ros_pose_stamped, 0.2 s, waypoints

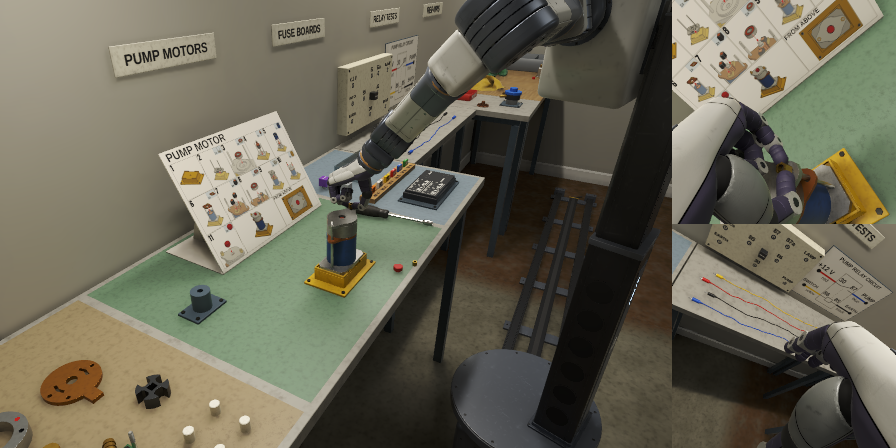R 304 -469 496, 0 0 -100, 100 0 0, 96, tips 15 -12 123, 21 106 124, 4 106 125, -13 107 122, -28 104 102. L 340 480 147, -1 0 -100, -98 -19 1, 0, tips 18 -35 106, 19 -56 108, 7 -43 68, -10 -40 60, -21 -40 55. Camera -265 1165 608, 60 -64 -48, -73 -69 0
right_pose: {position: {x: 0.3045, y: -0.4694, z: 0.4965}, orientation: {x: 0.707, y: 0.707, z: 0.001, w: 0.000}}
right_gripper: {position: 0.0960}
right_thumb: {thumb_x: 0.0149, thumb_y: -0.0120, thumb_z: 0.1231}
right_index: {index_x: 0.0211, index_y: 0.1057, index_z: 0.1242}
right_middle: {middle_x: 0.0039, middle_y: 0.1063, middle_z: 0.1253}
right_ring: {ring_x: -0.0126, ring_y: 0.1067, ring_z: 0.1216}
right_little: {little_x: -0.0281, little_y: 0.1044, little_z: 0.1022}
left_pose: {position: {x: 0.3400, y: 0.4802, z: 0.1469}, orientation: {x: 0.770, y: -0.638, z: -0.003, w: 0.002}}
left_gripper: {position: 0.0000}
left_thumb: {thumb_x: 0.0178, thumb_y: -0.0354, thumb_z: 0.1059}
left_index: {index_x: 0.0189, index_y: -0.0560, index_z: 0.1075}
left_middle: {middle_x: 0.0066, middle_y: -0.0434, middle_z: 0.0683}
left_ring: {ring_x: -0.0098, ring_y: -0.0400, ring_z: 0.0604}
left_little: {little_x: -0.0212, little_y: -0.0396, little_z: 0.0548}

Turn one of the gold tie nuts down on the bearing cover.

right_pose: {position: {x: 0.3050, y: -0.4695, z: 0.4963}, orientation: {x: 0.707, y: 0.707, z: 0.000, w: 0.000}}
left_pose: {position: {x: 0.3408, y: 0.4794, z: 0.1469}, orientation: {x: 0.680, y: -0.733, z: 0.001, w: 0.002}}
left_gripper: {position: 0.0001}
left_thumb: {thumb_x: 0.0198, thumb_y: -0.0502, thumb_z: 0.0978}
left_index: {index_x: 0.0216, index_y: -0.0419, index_z: 0.0984}
left_middle: {middle_x: 0.0066, middle_y: -0.0434, middle_z: 0.0661}
left_ring: {ring_x: -0.0099, ring_y: -0.0402, ring_z: 0.0588}
left_little: {little_x: -0.0208, little_y: -0.0395, little_z: 0.0532}
